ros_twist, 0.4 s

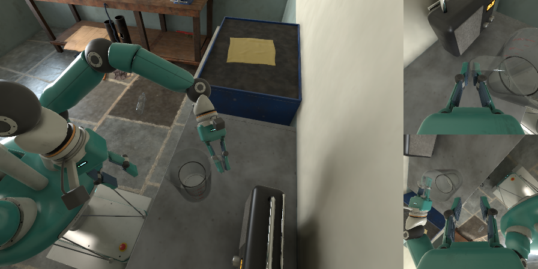R 495 6 257, 28 13 -95, -73 -61 -30, 41. L 698 154 127, 49 -66 -57, -82 -57 -4, 8. Camera 722 -133 662, -17 57 -80, 96 26 -2

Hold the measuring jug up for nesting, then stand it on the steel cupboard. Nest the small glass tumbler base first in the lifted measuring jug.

right_twist: {linear: {x: -0.042, y: -0.036, z: 0.009}, angular: {x: 0.00, y: 0.00, z: 0.00}}
right_gripper: {position: 0.095}
left_twist: {linear: {x: 0.022, y: 0.019, z: -0.087}, angular: {x: -0.08, y: 0.18, z: 0.00}}
left_gripper: {position: 0.000}
